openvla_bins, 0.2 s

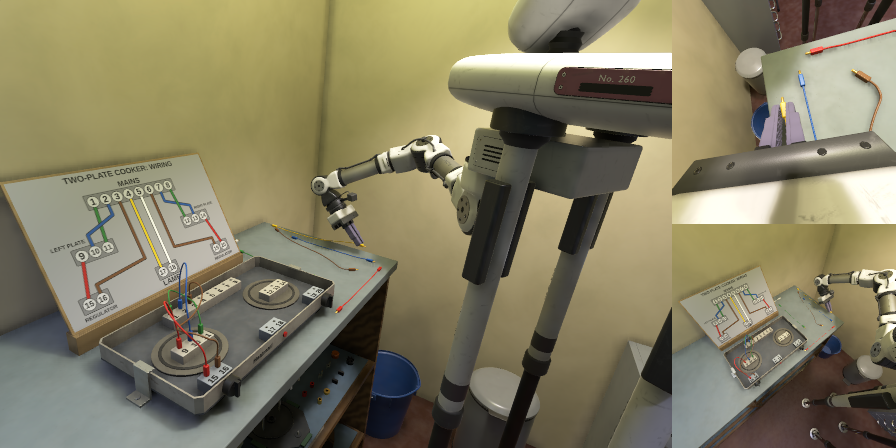R 76 58 1277, 54 84 -3, -48 27 -83, 7. Base. Camera 539, 9 -93 -35

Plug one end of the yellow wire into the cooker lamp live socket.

122 114 105 138 124 142 0 128 128 128
